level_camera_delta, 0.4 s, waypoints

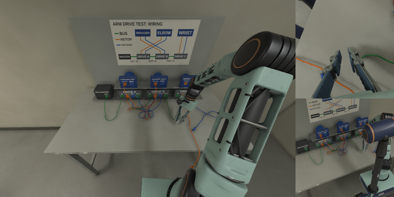R 213 596 430, -22 96 -19, -66 0 75, 22. Base. Camera 664, 0 67 74, 100 0 0

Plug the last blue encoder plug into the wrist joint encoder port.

R500500500500500500500 B488442499
